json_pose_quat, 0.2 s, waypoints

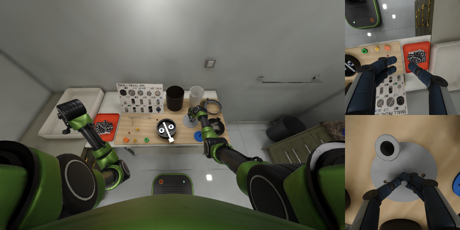R 644 -173 880, 0 0 -100, -86 -52 0, 1, tips 0 -10 145, 12 4 145, -12 11 147. L 400 499 1211, 6 7 -100, 20 98 8, 24, tips 0 21 146, 12 -20 146, -12 -20 146. Base. Head 0 58. Camera 103 1 1821, 53 0 -85, 0 -100 0
{"right": {"position": [0.644, -0.173, 0.880], "rotation": [0.000, -0.871, 0.492, 0.000], "gripper": 0.001, "thumb": [0.000, -0.010, 0.145], "index": [0.012, 0.004, 0.145], "middle": [-0.012, 0.011, 0.147]}, "left": {"position": [0.400, 0.499, 1.211], "rotation": [0.025, 0.103, 0.994, 0.035], "gripper": 0.024, "thumb": [0.000, 0.021, 0.146], "index": [0.012, -0.020, 0.146], "middle": [-0.012, -0.020, 0.146]}, "base": [0.000, 0.000, 0.000], "head": [0.000, 1.012]}

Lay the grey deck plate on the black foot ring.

{"right": {"position": [0.643, -0.172, 0.923], "rotation": [0.001, -0.872, 0.490, -0.003], "gripper": 0.000, "thumb": [0.000, -0.003, 0.142], "middle": [-0.012, 0.001, 0.143]}, "left": {"gripper": 0.023, "thumb": [0.000, 0.021, 0.145], "index": [0.012, -0.020, 0.147]}, "base": [0.000, 0.000, -0.001]}
